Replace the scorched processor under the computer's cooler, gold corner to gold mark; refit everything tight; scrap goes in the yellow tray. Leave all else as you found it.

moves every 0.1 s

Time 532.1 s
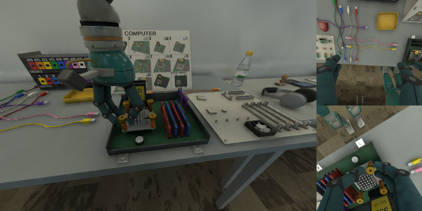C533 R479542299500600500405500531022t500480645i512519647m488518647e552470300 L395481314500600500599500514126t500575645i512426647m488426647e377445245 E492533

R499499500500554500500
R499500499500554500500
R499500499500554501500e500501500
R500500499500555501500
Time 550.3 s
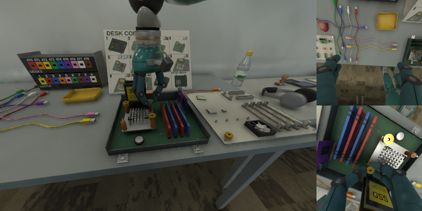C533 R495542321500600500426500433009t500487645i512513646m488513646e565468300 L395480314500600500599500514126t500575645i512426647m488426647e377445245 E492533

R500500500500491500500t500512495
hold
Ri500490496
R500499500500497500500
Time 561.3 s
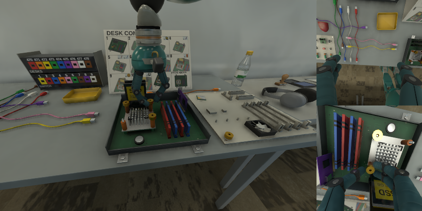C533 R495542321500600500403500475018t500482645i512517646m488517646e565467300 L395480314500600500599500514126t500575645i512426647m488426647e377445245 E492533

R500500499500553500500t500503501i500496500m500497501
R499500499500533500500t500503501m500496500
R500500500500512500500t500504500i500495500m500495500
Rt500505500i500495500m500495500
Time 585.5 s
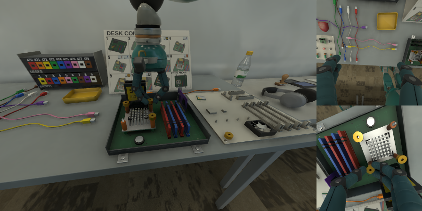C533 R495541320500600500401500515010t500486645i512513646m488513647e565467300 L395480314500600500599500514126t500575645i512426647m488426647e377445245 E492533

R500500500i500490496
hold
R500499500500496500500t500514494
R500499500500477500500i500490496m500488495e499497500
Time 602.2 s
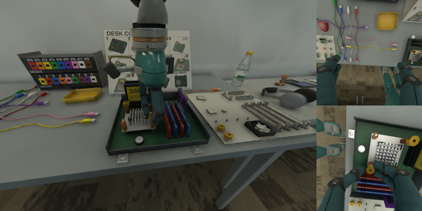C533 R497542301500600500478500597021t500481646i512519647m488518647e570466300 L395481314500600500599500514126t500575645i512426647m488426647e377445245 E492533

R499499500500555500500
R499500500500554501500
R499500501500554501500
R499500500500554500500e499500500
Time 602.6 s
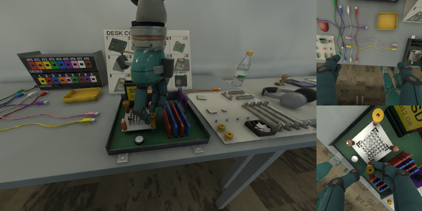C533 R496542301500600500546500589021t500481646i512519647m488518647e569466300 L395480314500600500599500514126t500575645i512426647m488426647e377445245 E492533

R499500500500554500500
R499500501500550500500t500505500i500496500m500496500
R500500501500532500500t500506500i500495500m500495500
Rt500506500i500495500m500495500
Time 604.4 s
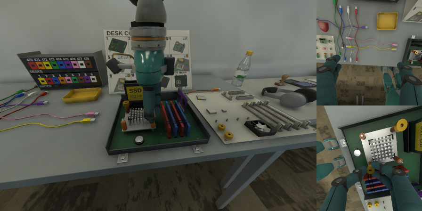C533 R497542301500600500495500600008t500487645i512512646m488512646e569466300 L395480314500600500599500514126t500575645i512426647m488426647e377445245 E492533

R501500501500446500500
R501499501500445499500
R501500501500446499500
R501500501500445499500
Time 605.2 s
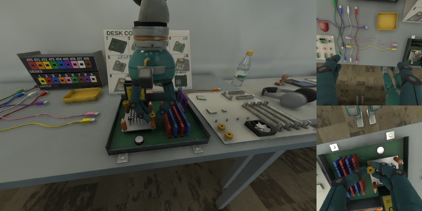C533 R497542302500600500400500501008t500488645i512512646m488512646e570464300 L395480314500600500599500514126t500575645i512426647m488426647e377445245 E492533

R499500501500445499500e498496500
R499500501500446499500
R499499501500446499500
R499500500500446499500
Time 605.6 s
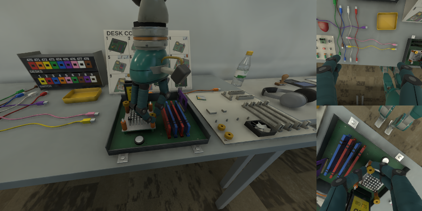C533 R497542302500600500437500422008t500487645i512512646m488512646e569463300 L395480314500600500599500514126t500575645i512426647m488426647e377445245 E492533

R499500500500445500500
R499499500500446500500e499497500
R499500500500446499500
R499500499500445499500
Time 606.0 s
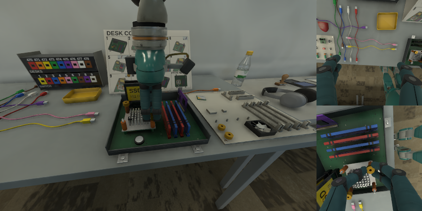C533 R497542303500600500512500401008t500487645i512512646m488512646e569463300 L395480314500600500599500514126t500575645i512426647m488426647e377445245 E492533

R499500499500445499500
R499500499500445499500e498497500
R499499499500446500500
R500500499500446500500
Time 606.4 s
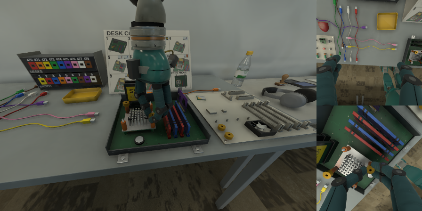C533 R496542302500600500580500440008t500487645i512512646m488512646e568462300 L395480314500600500599500514126t500575645i512426647m488426647e377445245 E492533

R500500499500449500500t500513494i500490496m500491496
R500500499500468499500t500505498i500497499m500497499
R500500500500492500500t500499500i500501500m500501500
R501500500500520500500t500498500i500502500m500502500e500496500
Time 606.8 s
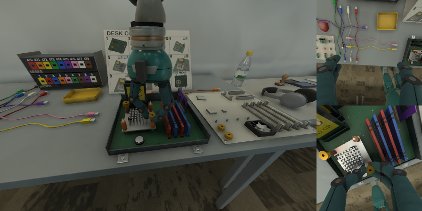C533 R496542302500600500595500469011t500486646i512513647m488514647e568463300 L395480314500600500599500514126t500575645i512426647m488426647e377445245 E492533

R501500501500542500500t500497500i500503500m500503500
R501500501500552501500t500497500i500504500m500504500
R501500501500554501500t500496500i500505500m500504500
R501500501500555500500i500503500m500502500e500499500
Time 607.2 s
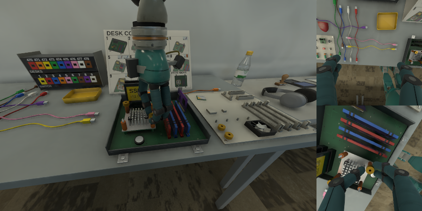C533 R497542302500600500548500412020t500481646i512518646m488518647e569463300 L395480314500600500599500514126t500575645i512426647m488426647e377445245 E492533

R500500500500554500500m500501500
R500499500500554501500
R501500500500554501500
R502500500500555500500e500499500
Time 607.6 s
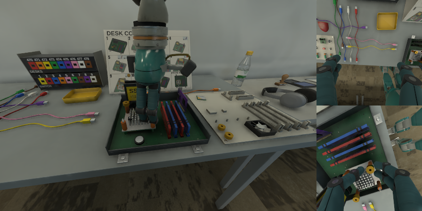C533 R497542302499600500470500405021t500480646i512519647m488518647e569463300 L395480314500600500599500514126t500575645i512426647m488426647e377445245 E492533

R501500499500554500500
R500500499500554500500
R501500499500554501500
R501500499500554501500e501499500
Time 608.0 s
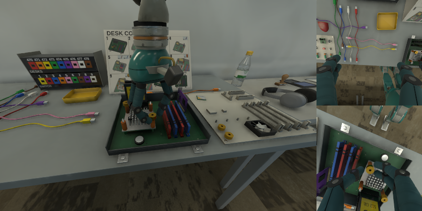C533 R497542302500600500411500455022t500480646i512519647m488518647e570464300 L395480314500600500599500514126t500575645i512426647m488426647e377445245 E492533

R500500499500555500500
R500500500500555500500
R500500500500554501500
R500500499500554501500e500500500
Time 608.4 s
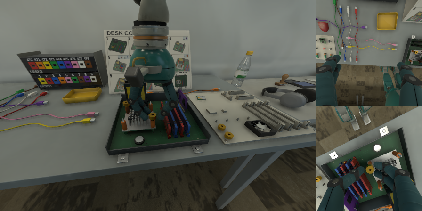C533 R497542302500600500406500533022t500480646i512519647m488518647e570464300 L395480314500600500599500514126t500575645i512426647m488426647e377445245 E492533

R500500499500554500500
R499500499500554500500
R499500499500554501500
R499500499500554501500e500501500
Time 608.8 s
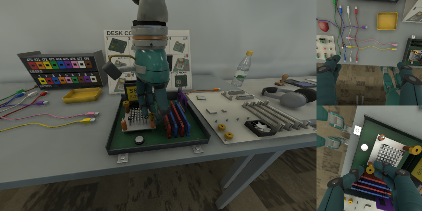C533 R497541301500600500458500591022t500480646i512519647m488518647e570465300 L395480314500600500599500514126t500575645i512426647m488426647e377445245 E492533

R499500500500555500500
R499500500500555500500
R499500500500554501500
R499500500501554501500e500500500
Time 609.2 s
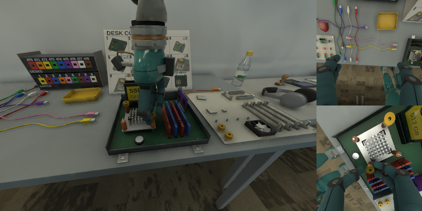C533 R497541301500600500537500593022t500480646i512519647m488518647e569466300 L395480314500600500599500514126t500575645i512426647m488426647e377445245 E492533

R499500501500554500500
R499500501500554500500
R499500501500551501500t500505500i500496500m500496500
R500500500500532501500t500506500i500495500m500495500e500499500
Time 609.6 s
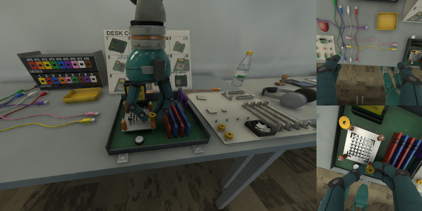C533 R496541302500600500587500549020t500481646i512518647m488517647e569467300 L395480314500600500599500514126t500575645i512426647m488426647e377445245 E492533

R501500500500512500500t500506500i500495500m500495500
R500500500t500506500i500495500m500495500
Rt500501499i500495500m500495500
R500500500500500500500t500505498i500498499m500497499
Rt500511495i500493497m500493497
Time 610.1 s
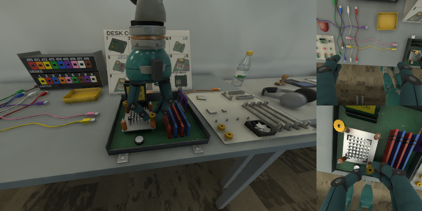C533 R496541302500600500592500539011t500485646i512513647m488513647e569466300 L395480314500600500599500514126t500575645i512426647m488426647e377445245 E492533

Rt500517492i500489495m500489495
Rt500519491i500488494m500487494
R500500500500497500500t500518492i500488495
R501500500500478500500
R501499499500458500500
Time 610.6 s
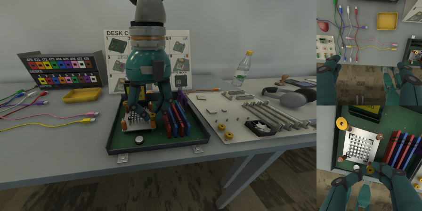C533 R496542301500600500586500551008t500487645i512512646m488512646e569466300 L395480314500600500599500514126t500575645i512426647m488426647e377445245 E492533

R501499499500448499500
R501500500500446499500
R501500500500446499500e500495500
R501499500500446500500
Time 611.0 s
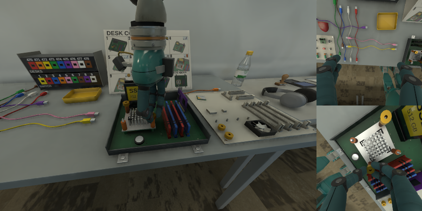C533 R497542301500600500525500597008t500487645i512512646m488512646e569465300 L395480314500600500599500514126t500575645i512426647m488426647e377445245 E492533

R501499500500446500500
R501500501500445499500
R501500501500446499500e500496500
R501499501500446499500
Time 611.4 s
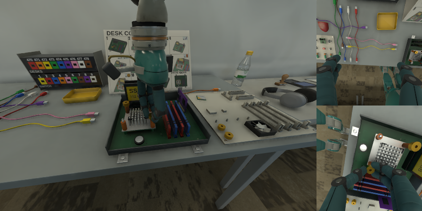C533 R497542301500600500447500585008t500487645i512512646m488512646e569464300 L395480314500600500599500514126t500575645i512426647m488426647e377445245 E492533

R501499501500446500500
R500500501500446500500
R500500501500445499500e499496500
R500499501500446499500
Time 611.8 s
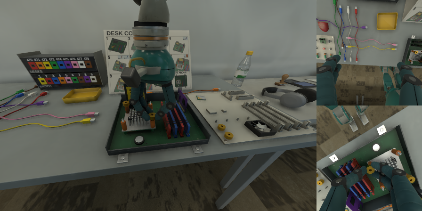C533 R497542302500600501402500521008t500487645i512512646m488512646e570464300 L395480314500600500599500514126t500575645i512426647m488426647e377445245 E492533

R500500501500446499500
R500500501500445499500
R499499501500445499500
R499499501500446499500e498496500
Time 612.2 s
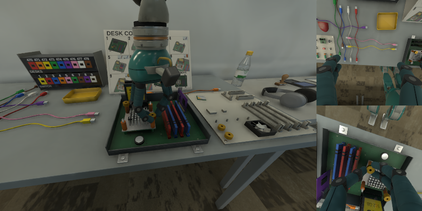C533 R497542302500600500417500444008t500487645i512512646m488512646e569464300 L395480314500600500599500514126t500575645i512426647m488426647e377445245 E492533

R499500500500446500500
R499500500500446500500
R499499500500445499500
R499499500500445499500e497497501
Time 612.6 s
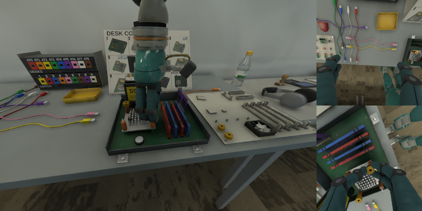C533 R497542302500600500482500402008t500487645i512512646m488512646e569463300 L395480314500600500599500514126t500575645i512426647m488426647e377445245 E492533

R499500499500446499500
R499499499500446499500
R499499499500446500500
R500500499500445500500e499497499
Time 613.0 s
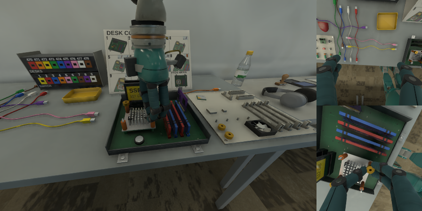C533 R496541302500600500558500419008t500487645i512512646m488512646e568463300 L395480314500600500599500514126t500575645i512426647m488426647e377445245 E492533

R500500499500445500500
R500500499500449499500t500513494i500491496m500490496
R500500499500468499500t500504498i500497499m500497499
R500499500500492500500t500499500i500501500m500501500
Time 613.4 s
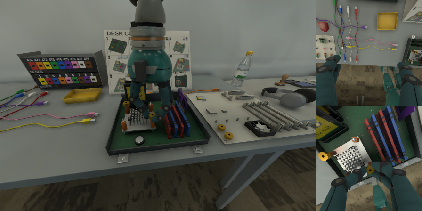C533 R496542302500600500596500471008t500487645i512512646m488512646e568462300 L395481314500600500599500514126t500575645i512426647m488426647e377445245 E492533

R501500500500520501500t500498500i500502500m500502500
R501500501500542501500t500497500i500503500m500503500e501499500
R501500501500553500500t500497500i500504500m500504500
R500500501500554500500t500496499i500505500m500504500
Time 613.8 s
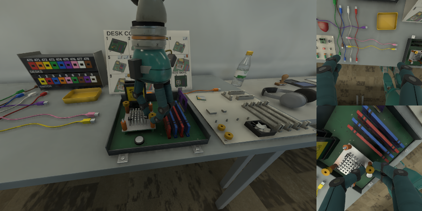C533 R496542302500600500572500430016t500483646i512516646m488516647e568462300 L395480314500600500599500514126t500575645i512426647m488426647e377445245 E492533

R500500501500555500500i500503500
R501500500500555501500t500499500i500501500e501499500
R501500500500554501500
R501499500500554500500
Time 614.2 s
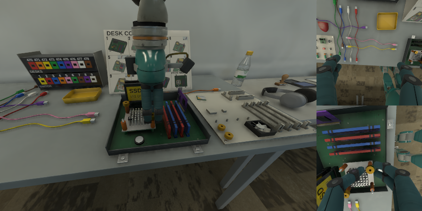C533 R497542302499600500500500400021t500480645i512518646m488518647e569462300 L395480314500600500599500514126t500575645i512426647m488426647e377445245 E492533

R501500500500554500500
R501500500500554500500e501499500
R501500499500554501500
R501500499500554501500
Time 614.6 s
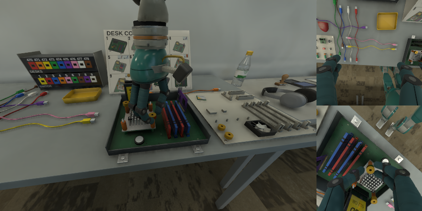C533 R497541302500600500435500424021t500481646i512518646m488518647e569463300 L395480314500600500599500514126t500575645i512426647m488426647e377445245 E492533

R501500499500554500500e500500500
R500500499500555500500
R499500499500555501500
R500500499500554501500
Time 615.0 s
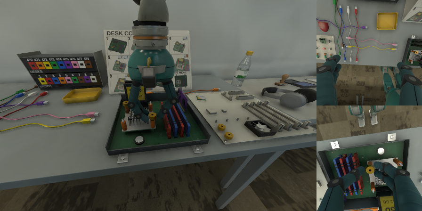C533 R497541302500600500400500505021t500481646i512518646m488518647e570464300 L395480314500600500599500514126t500575645i512426647m488426647e377445245 E492533

R500500499500554500500e499499500
R500500499500554500500
R499500500500554501500
R499501499500554501500
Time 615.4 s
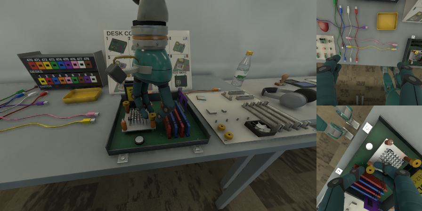C533 R497541301500600500426500568021t500481646i512518646m488518647e570464300 L395480314500600500599500514126t500575645i512426647m488426647e377445245 E492533

R499500500500554500500e499500500
R499499500500554500500
R499499500500555501500
R499501499500555501500e500502501
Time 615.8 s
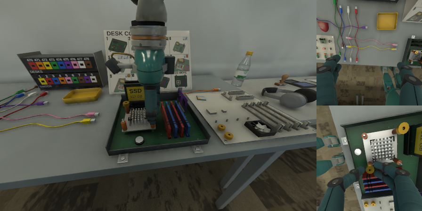C533 R497542301500600500508500600021t500481646i512518646m488518647e569465300 L395481314500600500599500514126t500575645i512426647m488426647e377445245 E492533

R499500500500554500500
R499500501500554500500
R499499501500555501500
R500500500500550501500t500504500i500496500m500496500e500500499
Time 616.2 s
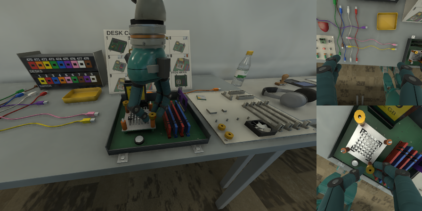C533 R496541302500600500577500564021t500481646i512518646m488518647e569466300 L395480314500600500599500514126t500575645i512426647m488426647e377445245 E492533

R500500500500532500500t500505500m500495500
R500500501500512500500t500505500i500496500m500495500
Rt500505500i500495500m500495500
Rt500501500m500495500
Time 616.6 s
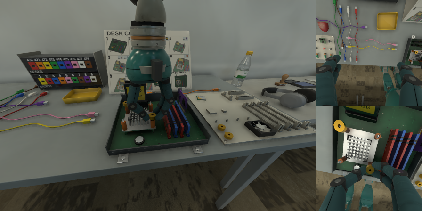C533 R496541302500600499592500539011t500485646i512514647m488513647e569466300 L395481314500600500599500514126t500575645i512426647m488426647e377445245 E492533

R500500500t500502500i500499500m500499500
Rt500508497i500496498m500495498
Rt500515493i500491496m500491495
Rt500518491i500488495m500487494
R500500500500497500500
R501500500500478500500i500488495m500487495
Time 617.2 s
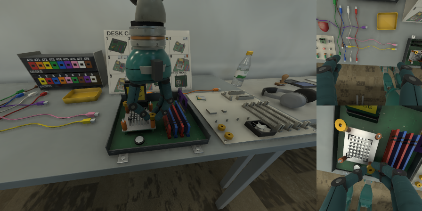C533 R496542301500600499590500544008t500487645i512513646m488512646e569466300 L395480314500600500599500514126t500575645i512426647m488426647e377445245 E492533

R501500500500458499500
R501500500500448499500
R501499500500446500500e500496500
R501499500500446500500
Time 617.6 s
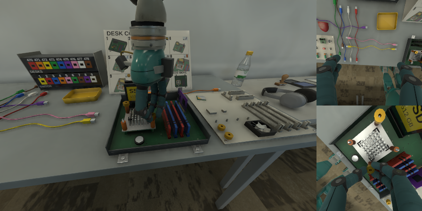C533 R497542301500600500535500594008t500487645i512512646m488512646e569466300 L395480314500600500599500514126t500575645i512426647m488426647e377445245 E492533

R501500500500446500500
R501500500500445500500
R501499501500446500500e500496500
R501500501500446499500
